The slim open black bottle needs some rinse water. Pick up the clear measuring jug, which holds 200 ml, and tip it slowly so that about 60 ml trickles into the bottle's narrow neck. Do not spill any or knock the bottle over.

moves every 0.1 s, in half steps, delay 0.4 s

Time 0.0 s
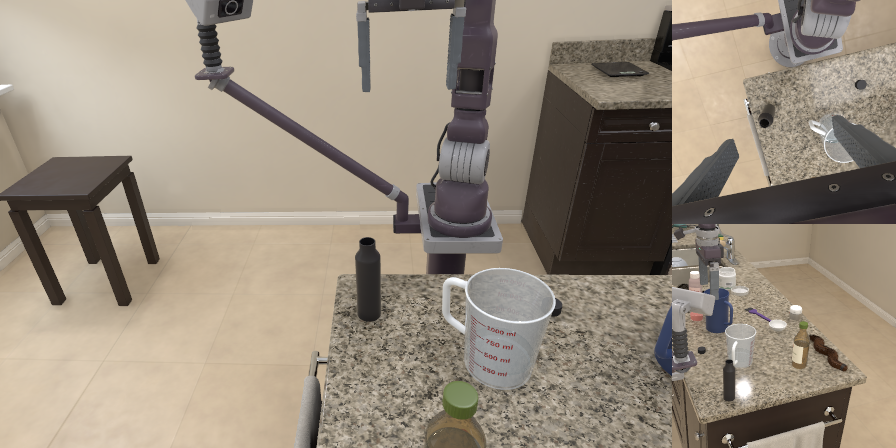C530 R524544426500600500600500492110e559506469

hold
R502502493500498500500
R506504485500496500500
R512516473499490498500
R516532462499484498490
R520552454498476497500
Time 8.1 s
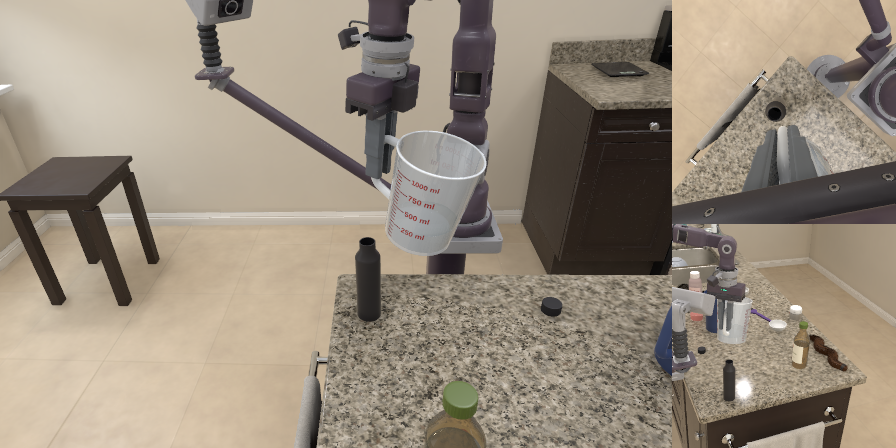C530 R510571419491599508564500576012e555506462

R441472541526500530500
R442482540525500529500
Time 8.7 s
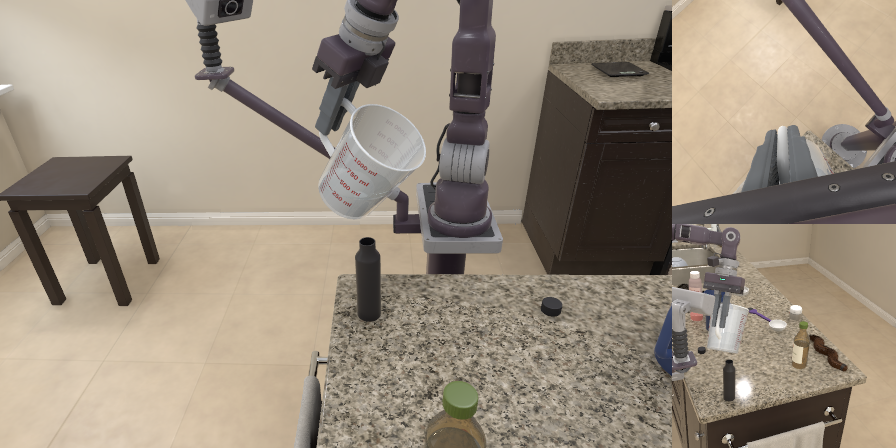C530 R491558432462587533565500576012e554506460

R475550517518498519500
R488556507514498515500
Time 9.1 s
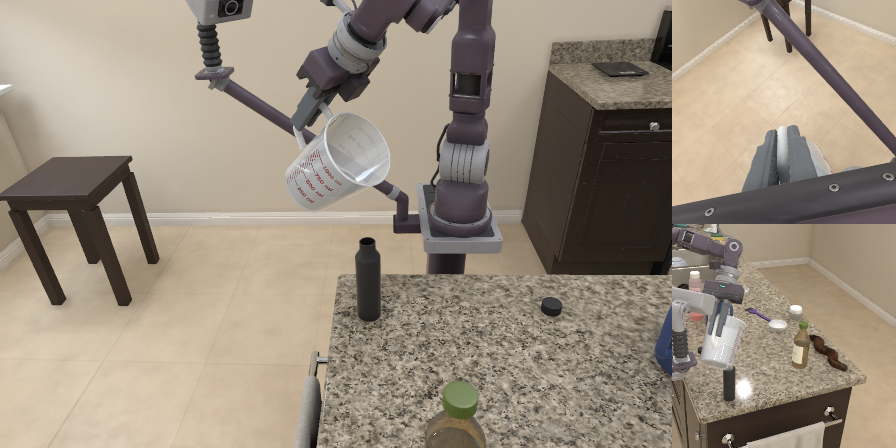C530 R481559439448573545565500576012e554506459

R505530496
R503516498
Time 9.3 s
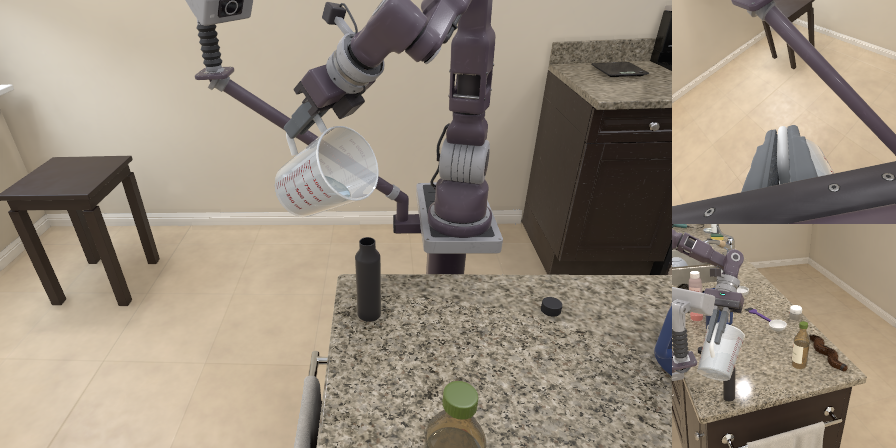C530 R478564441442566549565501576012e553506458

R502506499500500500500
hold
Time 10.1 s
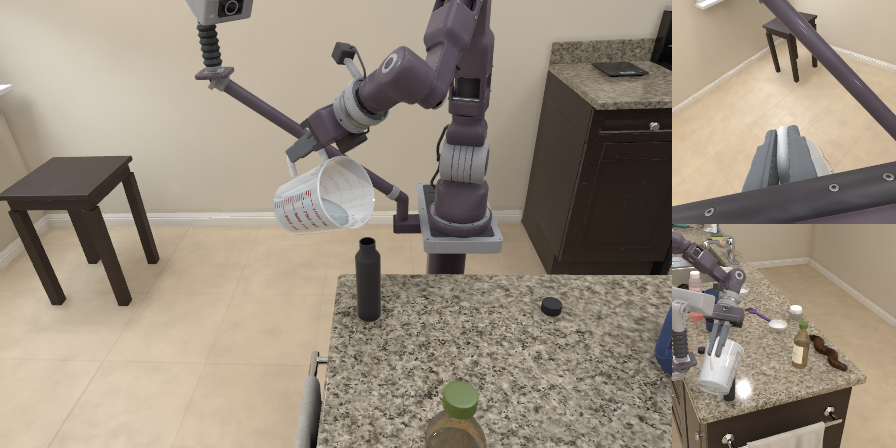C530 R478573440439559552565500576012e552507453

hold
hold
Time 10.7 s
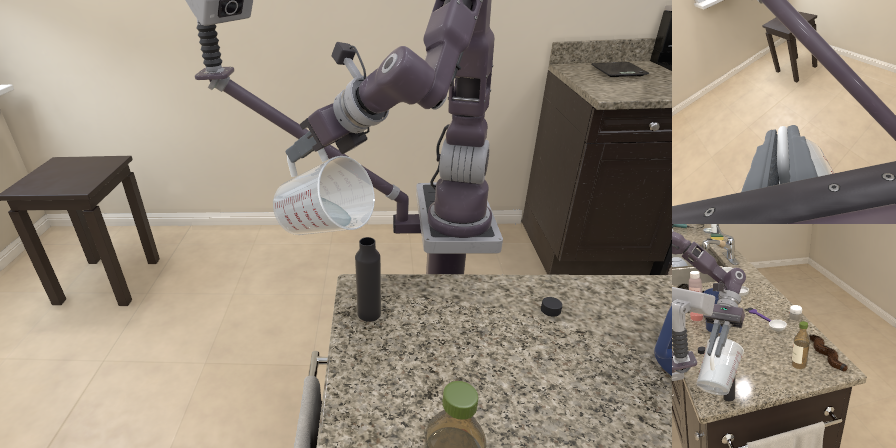C530 R478573440439559552565500576012e552507453

hold
R503504498501500502500
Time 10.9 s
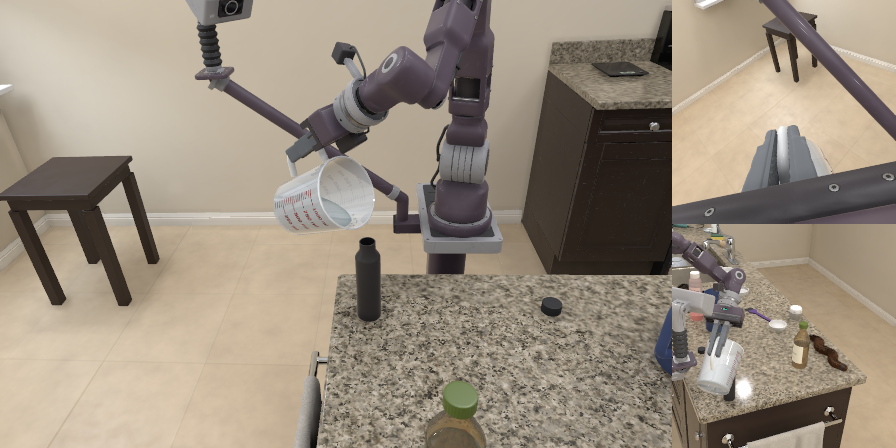C530 R478573440439559552565500576012e552507453

R506506495502500503500
R510510490504500505500
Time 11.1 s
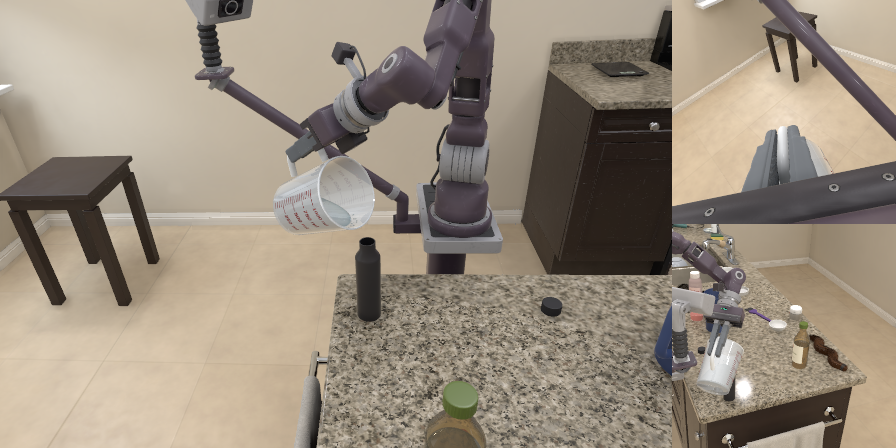C530 R478573440439559552565500576012e552507453

R511510489504500505500
R511508489505500503500
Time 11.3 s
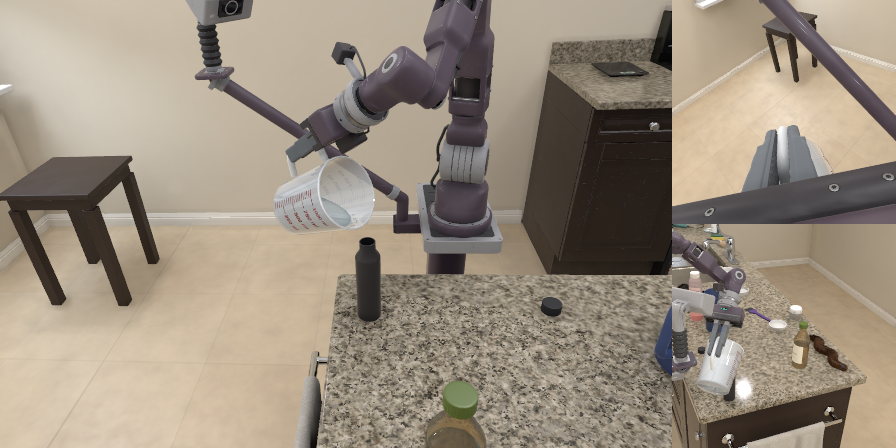C530 R478573440439559552565500576012e552507453

R513502490505500503500
R511496491505500506500
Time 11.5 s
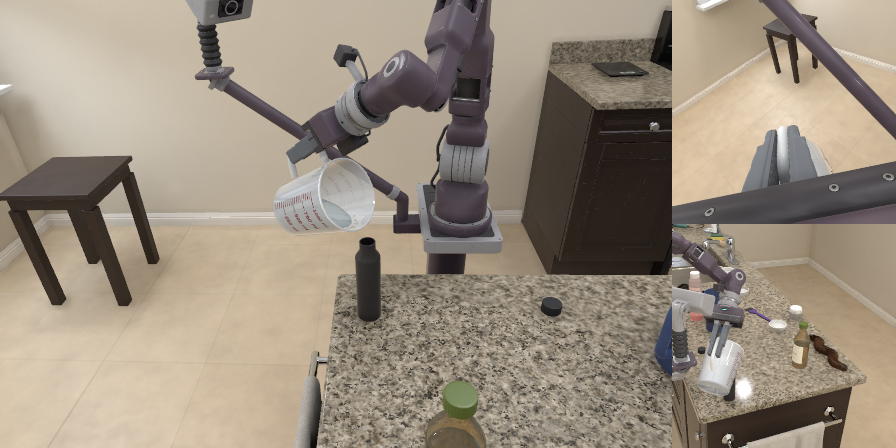C530 R479573440438558553565500576012e552507452

R509492493506500508500
R511486491510500510500
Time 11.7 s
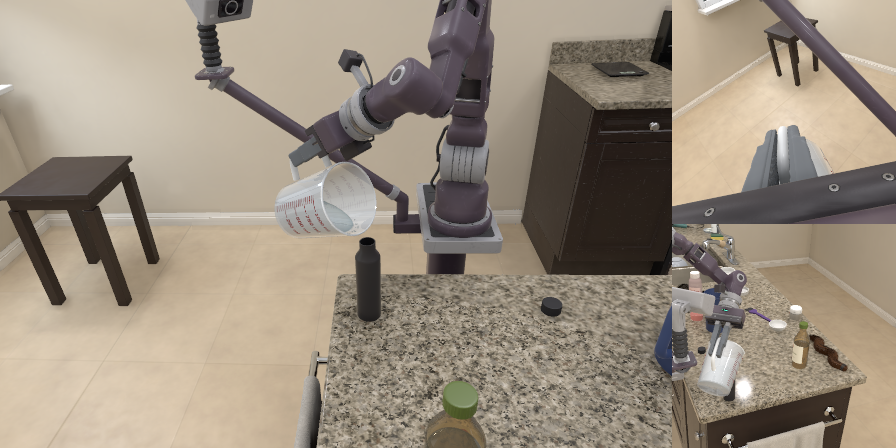C530 R480574439437556553565501576012e551507451

R514482489511500511500
R511486491509500511500
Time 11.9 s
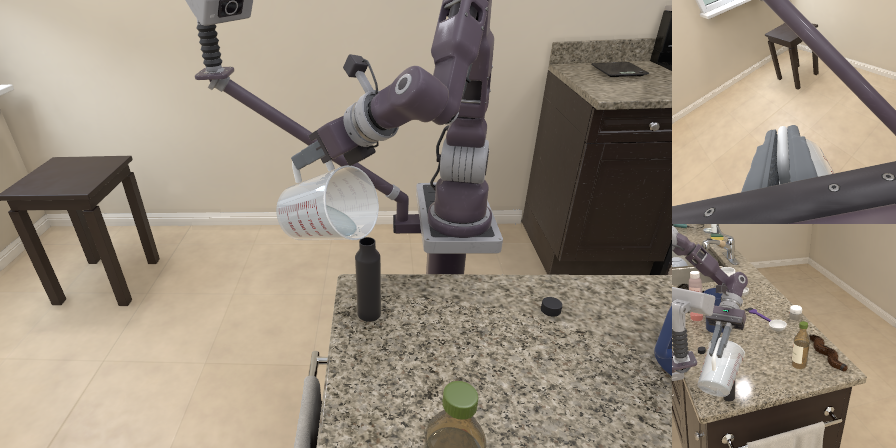C530 R481575438436554554565500576012e551507449

R505492496
hold
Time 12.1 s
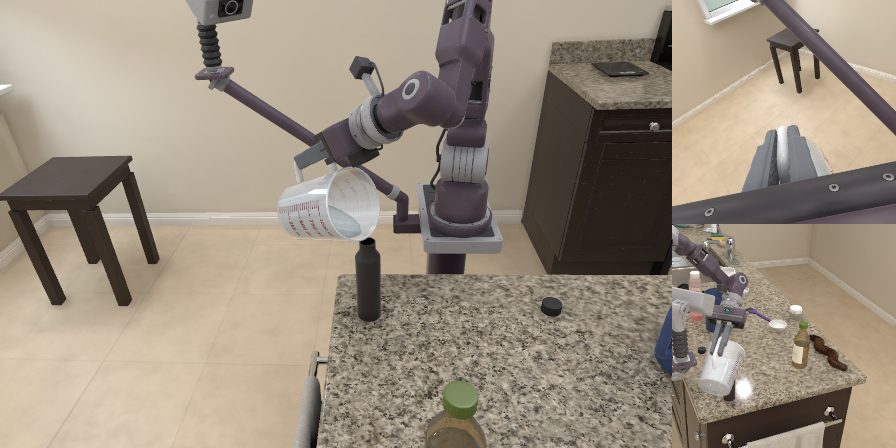C530 R482574437434552555565500576012e551507448

R502498499
R502498499501500502500
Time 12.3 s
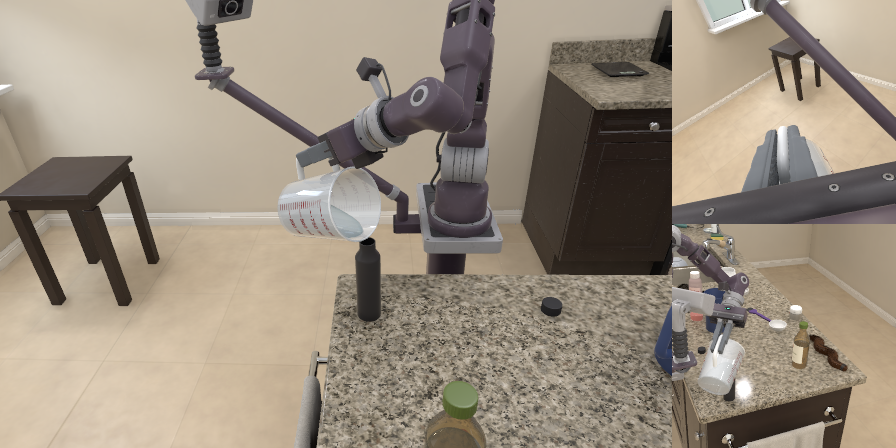C530 R483572436432546557564500576012e551508446

hold
hold
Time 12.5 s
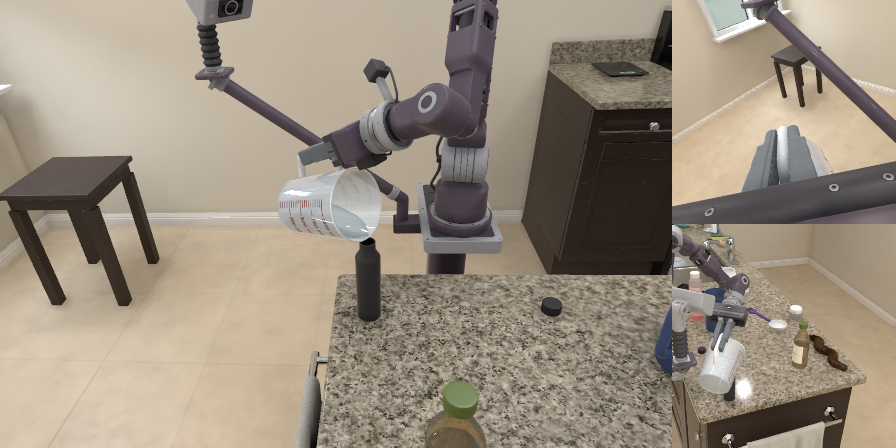C530 R484572436431544558565500576012e551508445

R502498499
R502498499501500502500
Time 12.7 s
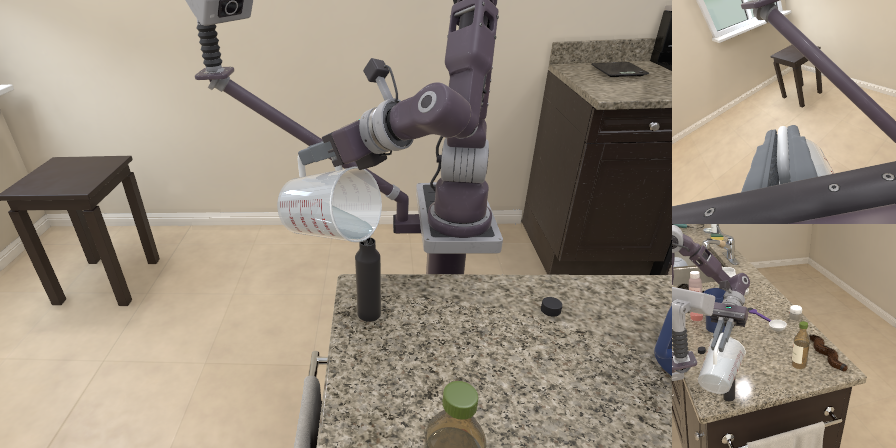C530 R484572436432544558565500576012e551508445

hold
R500498500
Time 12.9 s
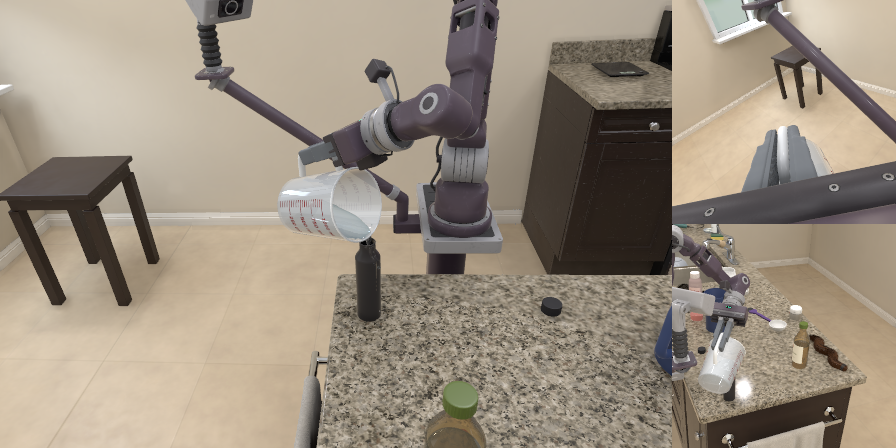C530 R484572435431543558565500576012e551508445

hold
hold
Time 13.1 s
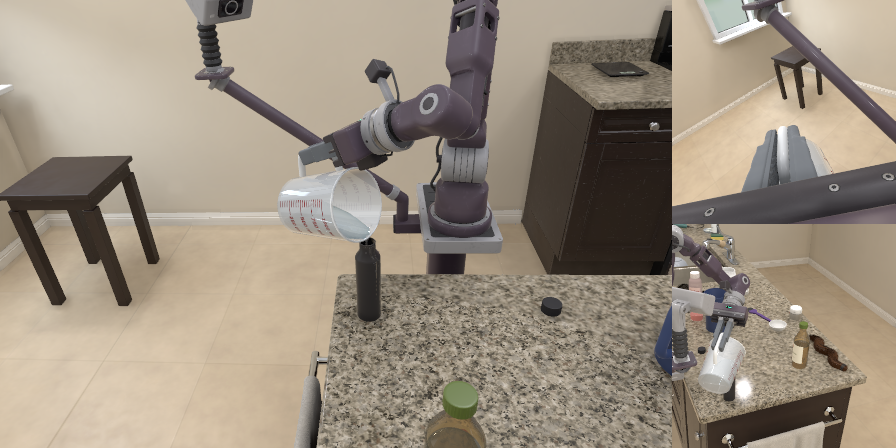C530 R484572435431543558565500576012e551508445

R502498499501500502500
hold
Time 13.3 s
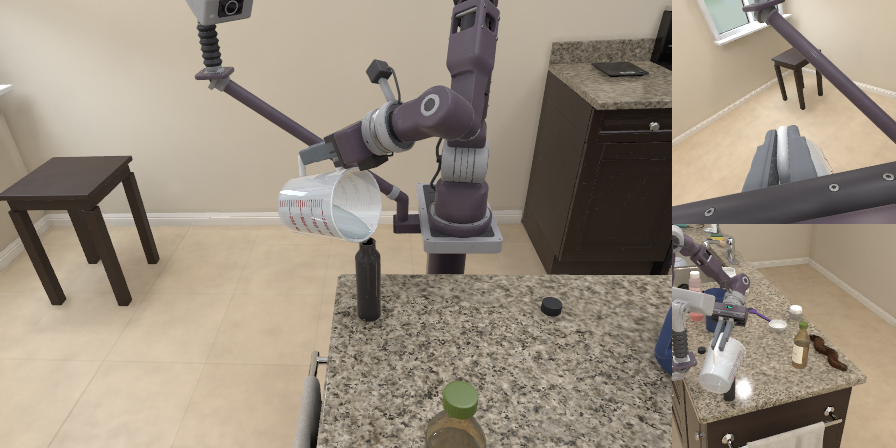C530 R484572435431542558565500576012e551508444

R502498499
hold
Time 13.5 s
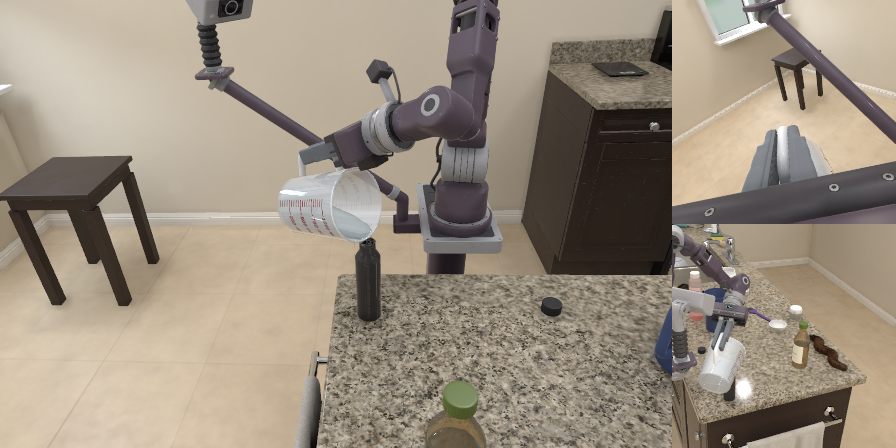C530 R484571435431543558565500576012e551508445

R502496499
R502496499501500502500
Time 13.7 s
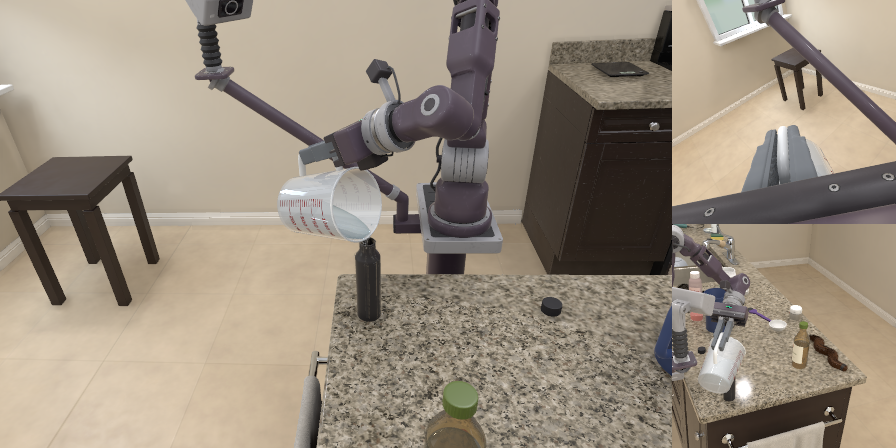C530 R484571435431542558565500576012e551508444

hold
hold
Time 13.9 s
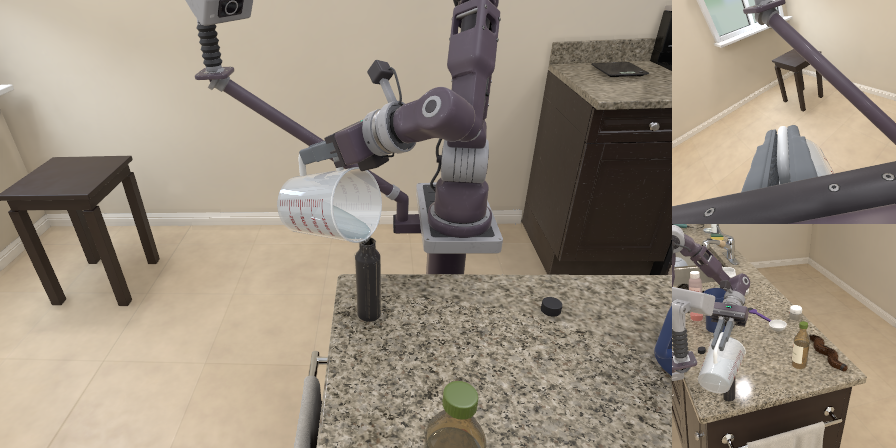C530 R484571435431542559565500576012e551508444

hold
R502498499
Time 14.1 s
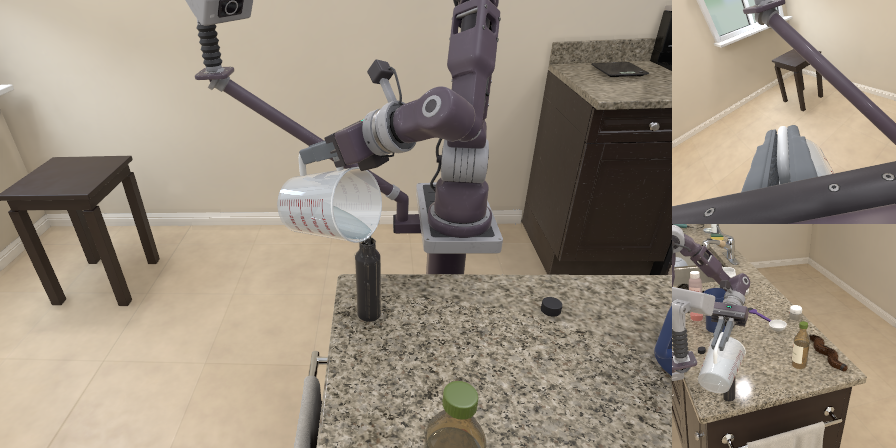C530 R484571435431542559565500576012e551508444

R502498499501500502500
hold
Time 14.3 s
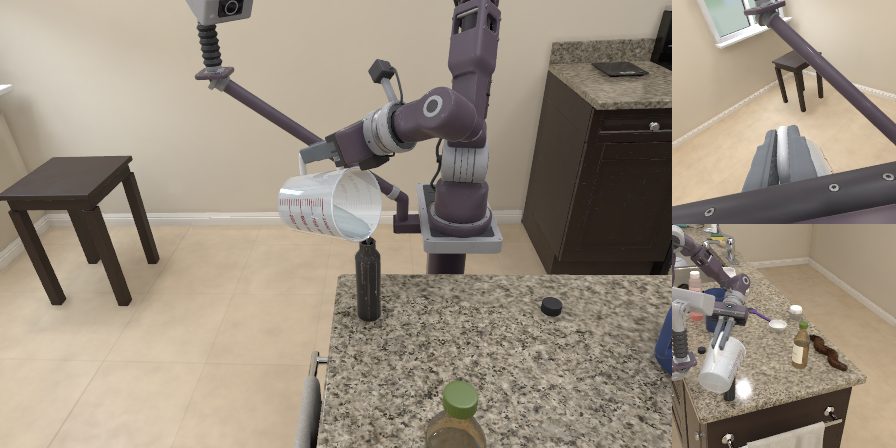C530 R484571435430541559565500576012e551508444

hold
R502498499
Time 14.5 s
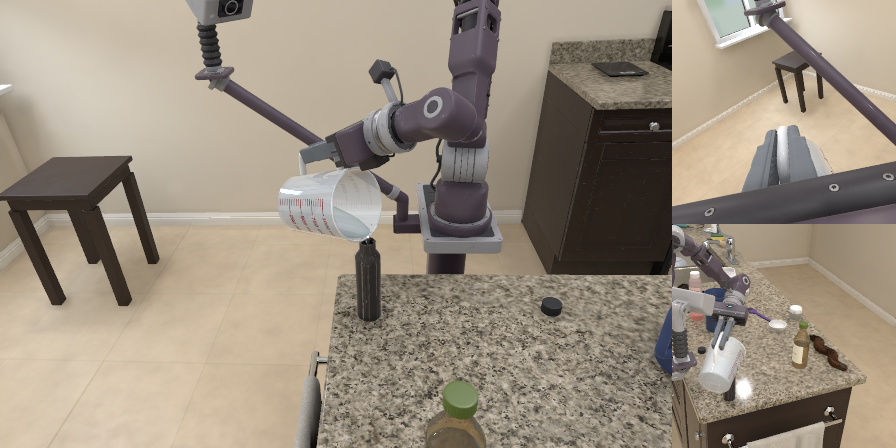C530 R484571435430541559565500576012e551508444

hold
R502498499501500502500
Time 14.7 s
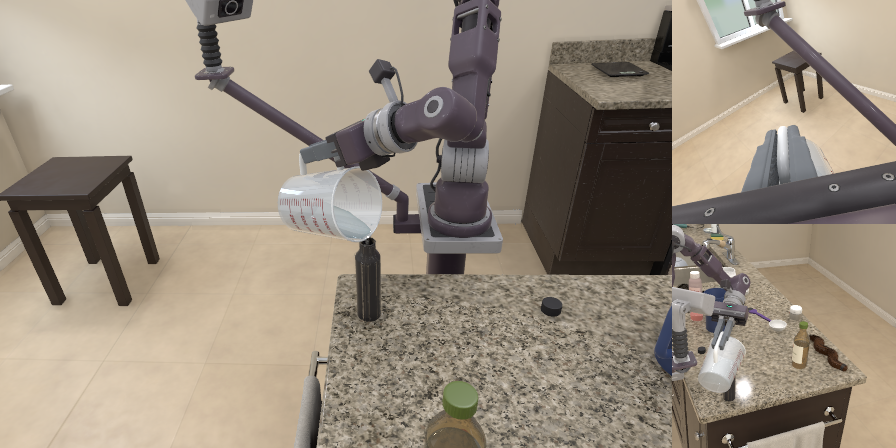C530 R484571435430541559565500576012e551508444

hold
hold
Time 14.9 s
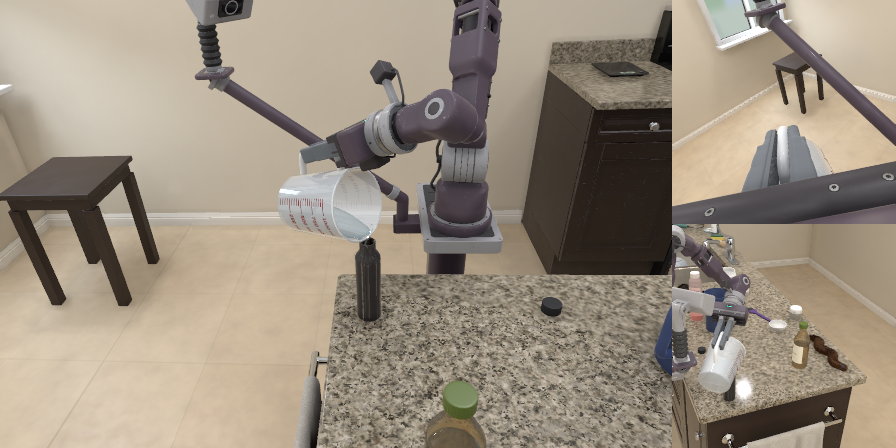C530 R484571435430540559565500576012e551508444

R502498499
hold
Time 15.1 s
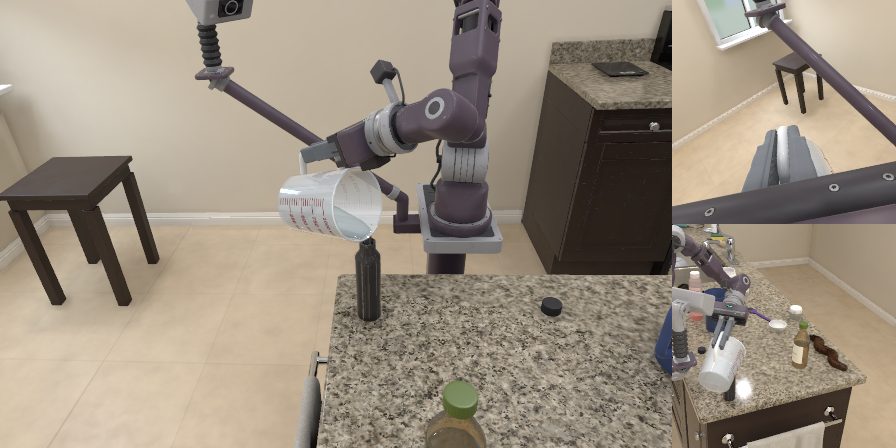C530 R485571435430540559565500576012e551508444

hold
R500498500501500502500
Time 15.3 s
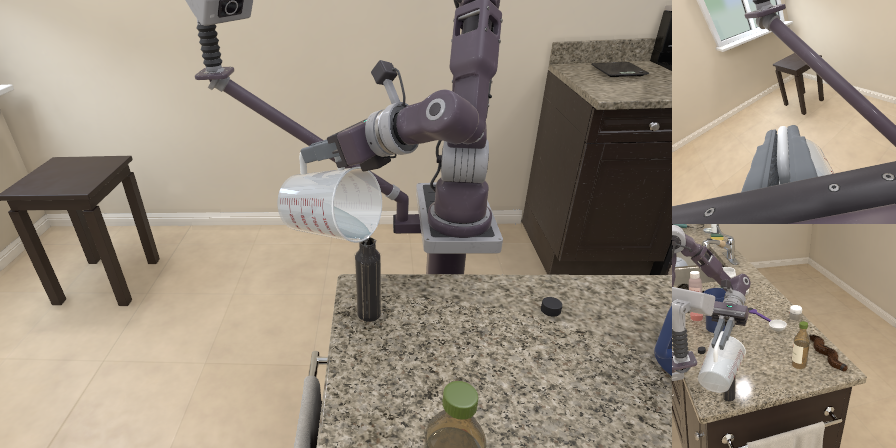C530 R485571435430539559565500576012e551508443

hold
R502498499
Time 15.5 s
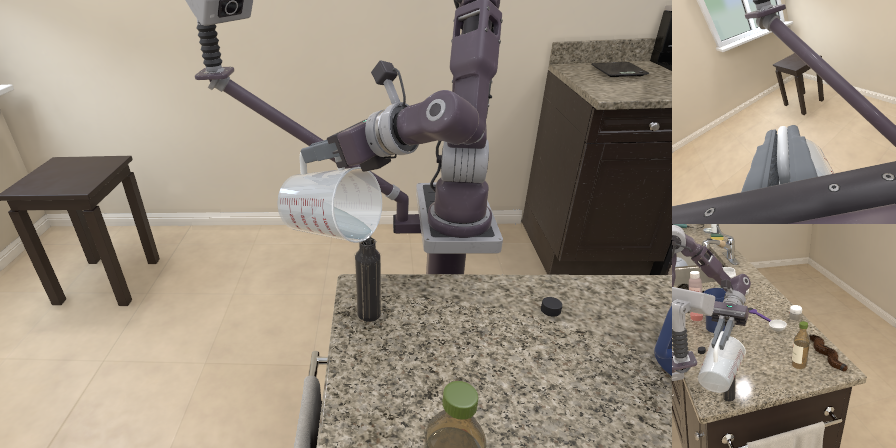C530 R485571435430539559565500576012e551508443

R500500500
R494506505495500494500
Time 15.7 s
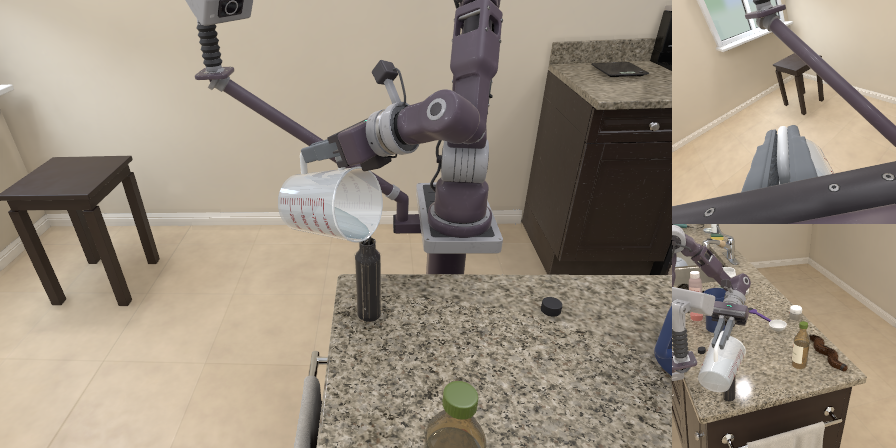C530 R485570435430540559565500576012e551508443

R484516512489500486500
R480522516481500479500
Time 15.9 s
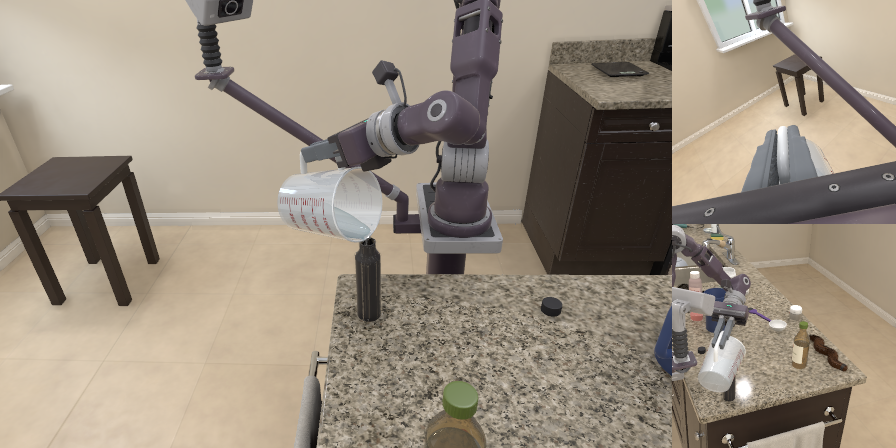C530 R485570435430539559565500576012e551509443

R479524519480500478500
R482520516482500481500
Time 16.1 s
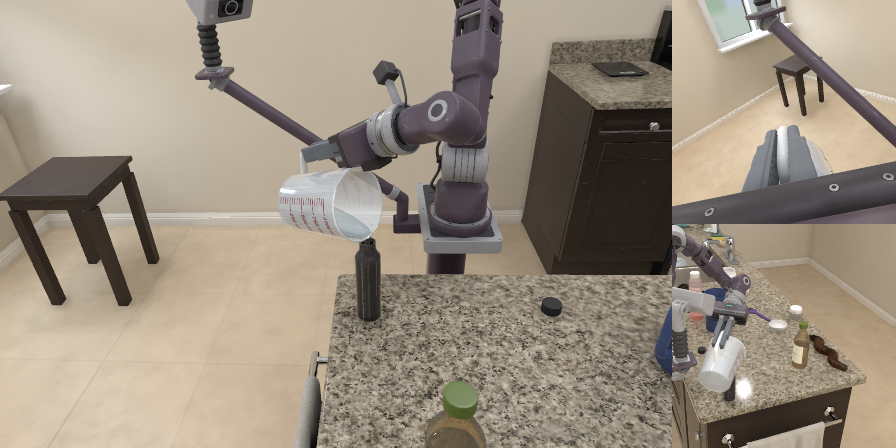C530 R485570435430539559565500576012e551509443

R486514511486500485500
R491506507490500490500
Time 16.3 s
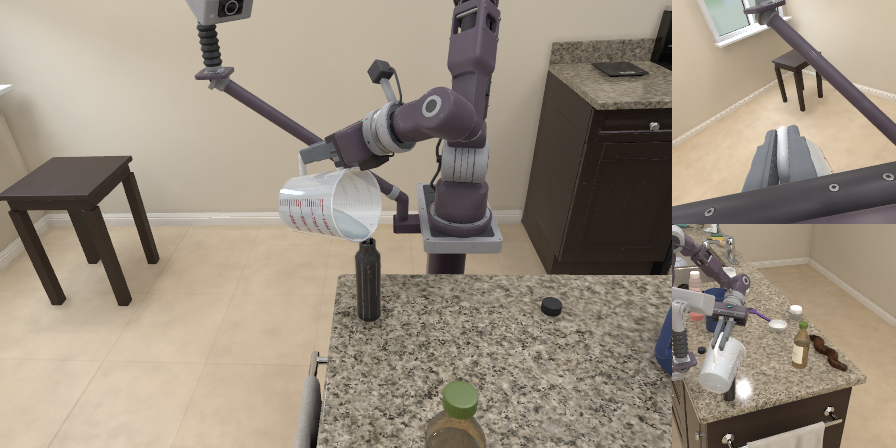C530 R484572436431544558565500576012e551508445

R494500505495500494500
R497500502498498497500
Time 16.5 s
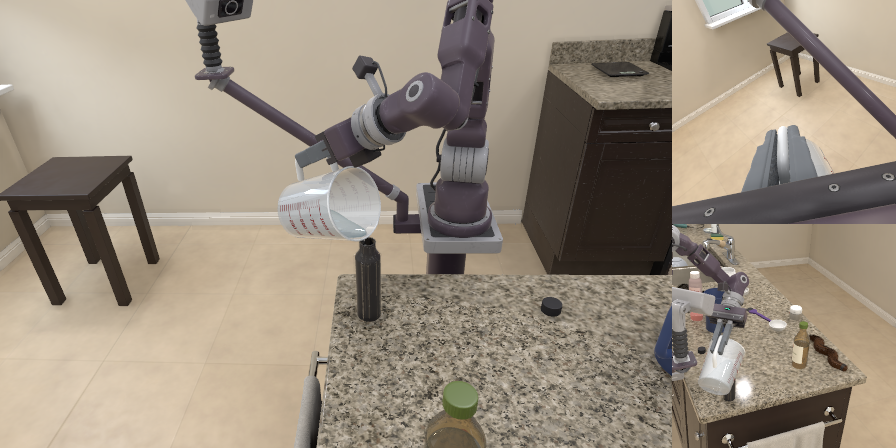C530 R482574437435553555565500576012e551507448

hold
hold
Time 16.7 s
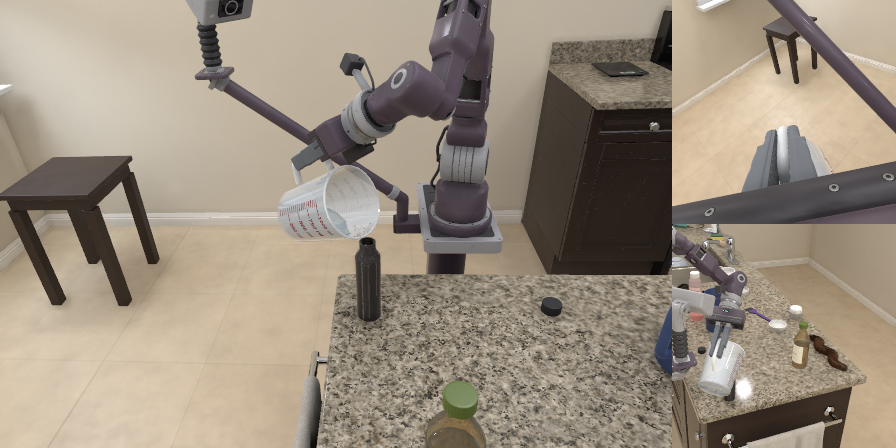C530 R480576439439559552565500576012e551507451

hold
hold
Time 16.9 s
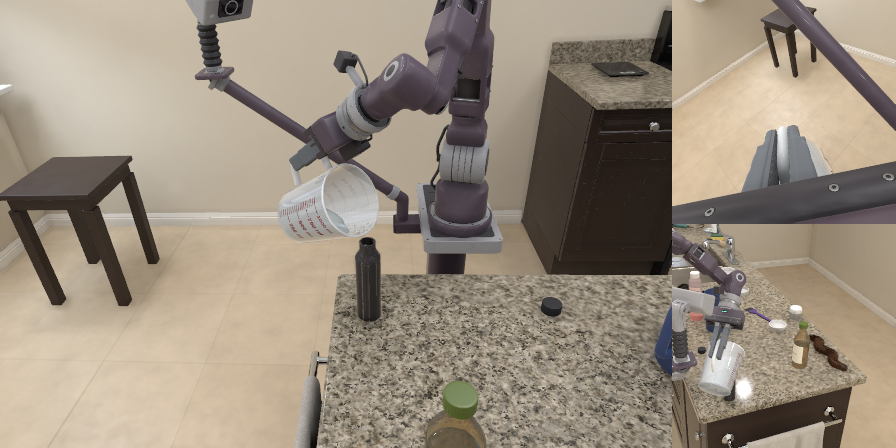C530 R479576439440562551565500576012e551507452

hold
R498490501499502498500
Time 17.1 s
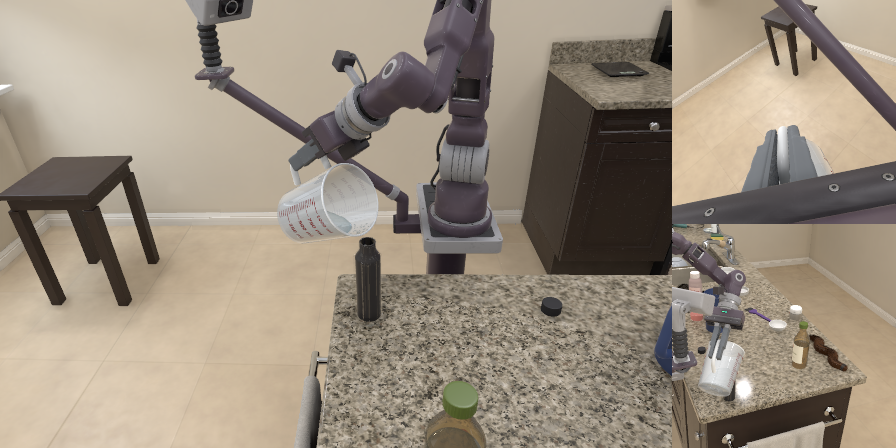C530 R479576439440562550564500577012e551507452

R498480504496502495500
R498466504495500494500
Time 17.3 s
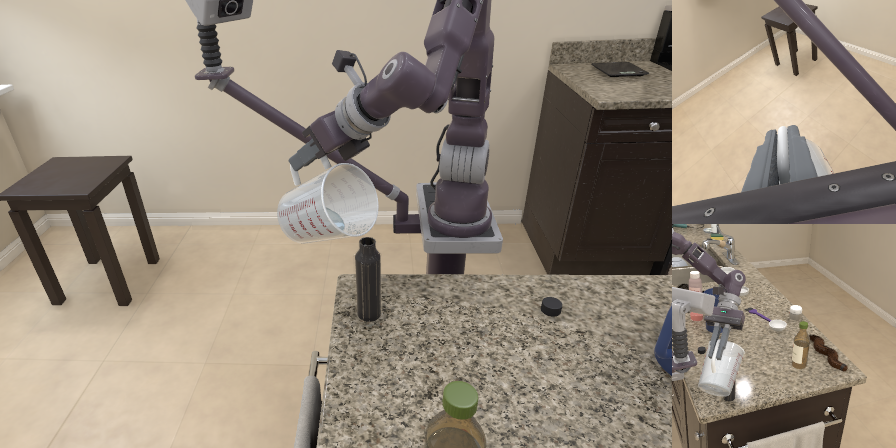C530 R479576439440562550564500577012e551507452

R498456501492500493500
R506446495489500489500
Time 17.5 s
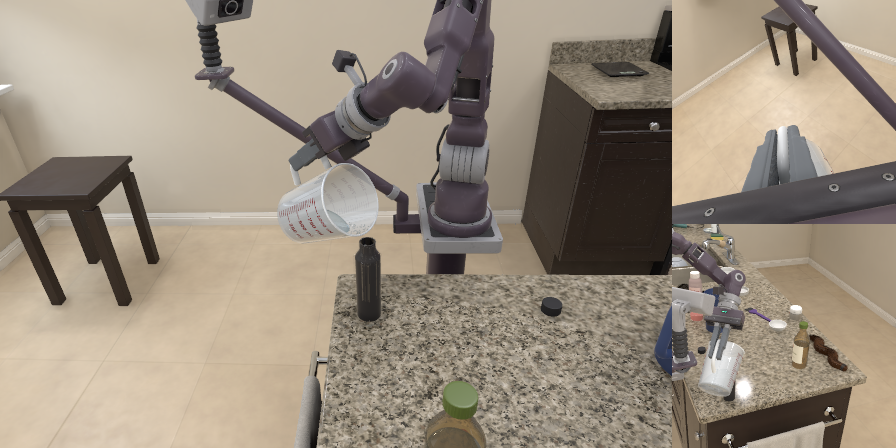C530 R479576439440562550564500577012e551507452

R517438489485500484500
R532444480482500481500
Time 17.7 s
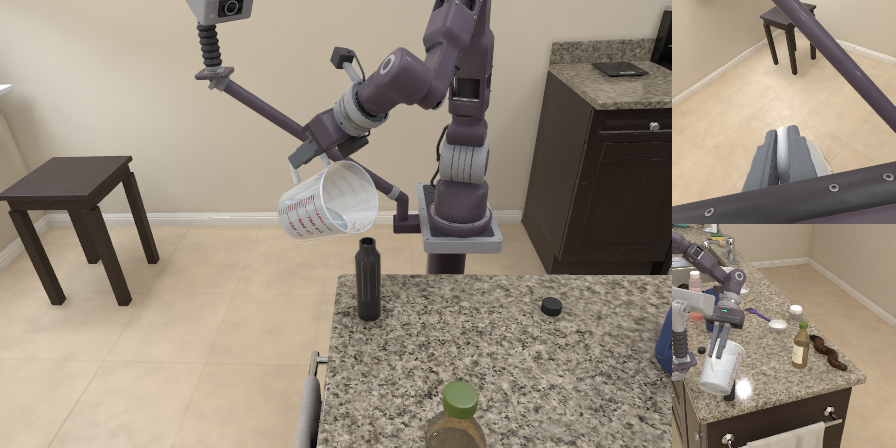C530 R479575439441563550565500576012e552507453

R543456471480500478500
R552476462477500474500
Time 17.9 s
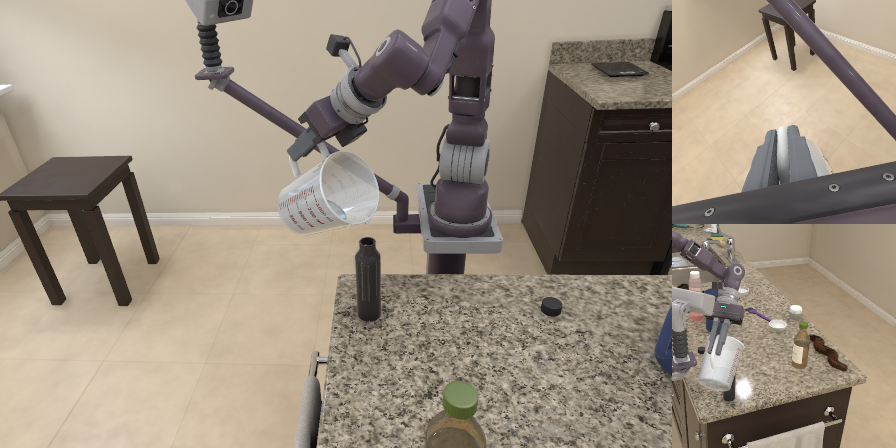C530 R479570440444567548565500576012e553506457

R555492460476500473500
R555508460477500474500
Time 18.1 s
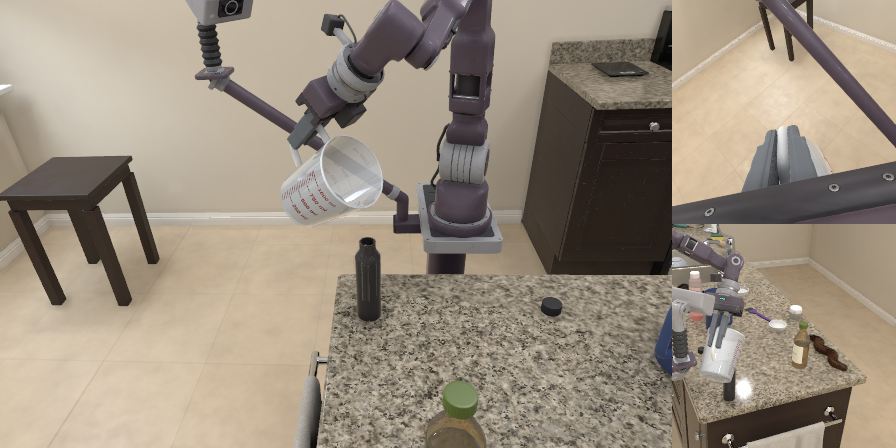C530 R480565439447572545565500576012e553506458

R558518460476500473500
R559526459476502473500
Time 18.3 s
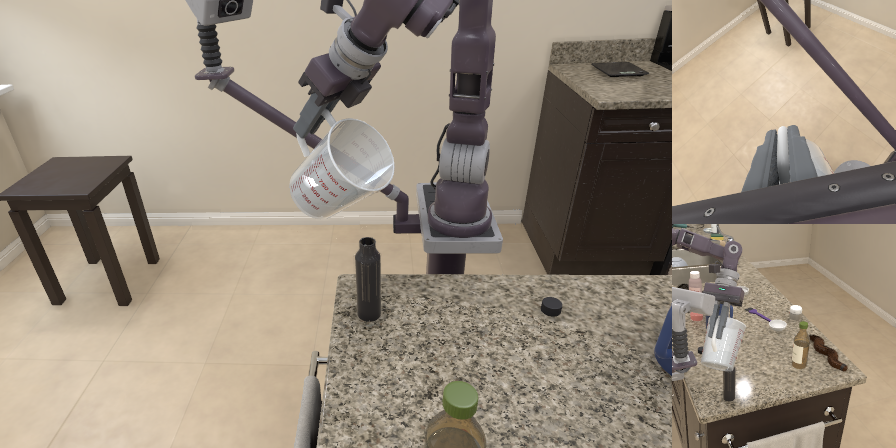C530 R484561436453578540565500576012e554506460

R559534459478502472500
R561542458477500470500
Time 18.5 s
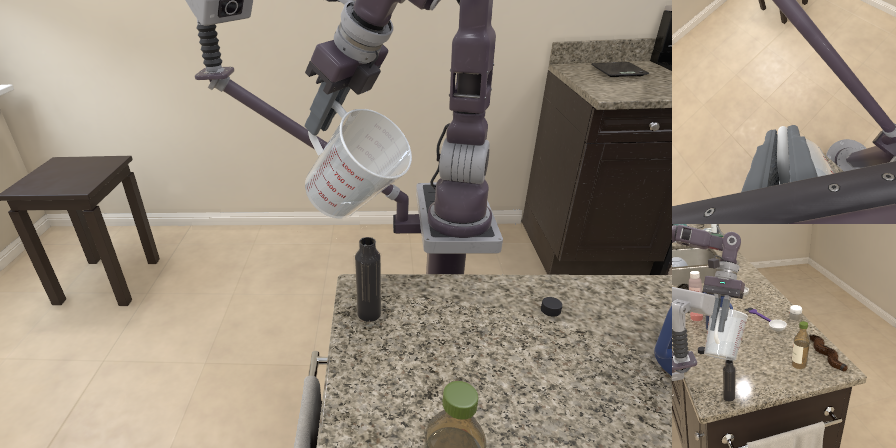C530 R489559433460585533564500576012e554506460

R561548458477500470500
R565556454475500471500
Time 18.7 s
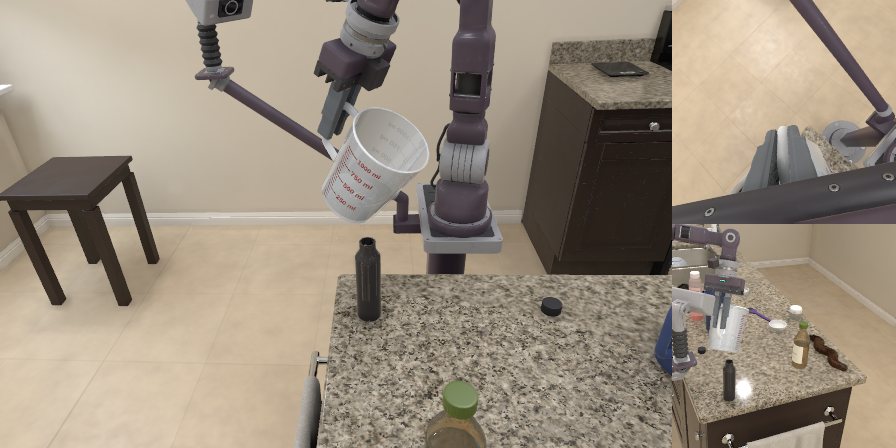C530 R495561429467591527564500577012e555506461

R569564451475500471500
R570572450476500473500
